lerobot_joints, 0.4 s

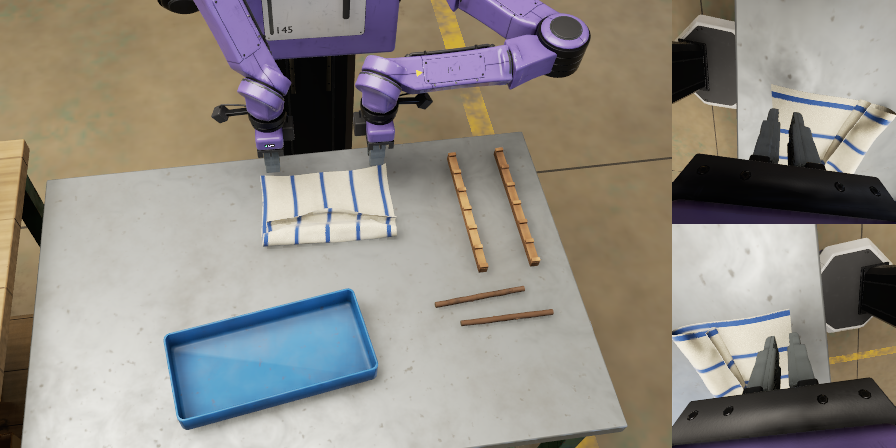R joints 158 1 29 133 -14 -35 -35, 344 -104 61, 1 0 -100, -100 0 -1, 15. L joints 87 46 90 132 -59 -109 31, 345 101 61, 1 0 -100, 100 0 1, 15. Torso joints 671. Base. Camera 1252 -78 1209, -55 6 -84, 10 100 1
{"right_j1.pos": 158.0, "right_j2.pos": 0.8, "right_j3.pos": 28.7, "right_j4.pos": 132.6, "right_j5.pos": -13.5, "right_j6.pos": -34.5, "right_j7.pos": -34.6, "right_grip.pos": 16, "left_j1.pos": 86.6, "left_j2.pos": 45.5, "left_j3.pos": 89.9, "left_j4.pos": 131.9, "left_j5.pos": -58.8, "left_j6.pos": -109.2, "left_j7.pos": 31.4, "left_grip.pos": 16, "t1.pos": 670.7, "forward.pos": 0.0, "left.pos": 0.0, "turn_left.pos": 0.0}

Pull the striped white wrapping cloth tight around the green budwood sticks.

{"right_j1.pos": 158.5, "right_j2.pos": 0.8, "right_j3.pos": 29.1, "right_j4.pos": 133.6, "right_j5.pos": -13.4, "right_j6.pos": -34.1, "right_j7.pos": -34.3, "right_grip.pos": 16, "left_j1.pos": 86.7, "left_j2.pos": 45.6, "left_j3.pos": 89.6, "left_j4.pos": 132.8, "left_j5.pos": -58.7, "left_j6.pos": -109.0, "left_j7.pos": 32.1, "left_grip.pos": 16, "t1.pos": 670.8, "forward.pos": 0.0, "left.pos": 0.0, "turn_left.pos": 0.0}
